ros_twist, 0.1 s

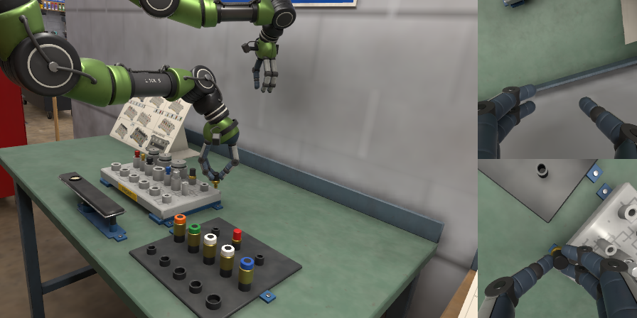R 565 38 109, -2 1 -100, -97 24 2, 6, tips 0 -12 145, 12 14 147, -12 10 146. L 744 302 312, 0 0 -100, -17 99 0, 53, tips 0 36 146, 12 -34 147, -12 -34 147. Base. Camera 400 -798 440, 24 92 -32, 97 -22 9

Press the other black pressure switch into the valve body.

right_twist: {linear: {x: -0.030, y: 0.115, z: -0.019}, angular: {x: 0.00, y: 0.04, z: -0.01}}
right_gripper: {position: 0.000}
right_thumb: {thumb_x: 0.000, thumb_y: 0.000, thumb_z: 0.000}
right_index: {index_x: 0.000, index_y: 0.000, index_z: 0.000}
right_middle: {middle_x: 0.000, middle_y: 0.000, middle_z: 0.000}
left_twist: {linear: {x: 0.000, y: 0.000, z: 0.000}, angular: {x: 0.00, y: 0.00, z: 0.00}}
left_gripper: {position: 0.054}
left_thumb: {thumb_x: 0.000, thumb_y: 0.000, thumb_z: 0.000}
left_index: {index_x: 0.000, index_y: 0.000, index_z: 0.000}
left_middle: {middle_x: 0.000, middle_y: 0.000, middle_z: 0.000}
cmd_vel: {linear: {x: 0.000, y: 0.000}, angular: {z: 0.00}}
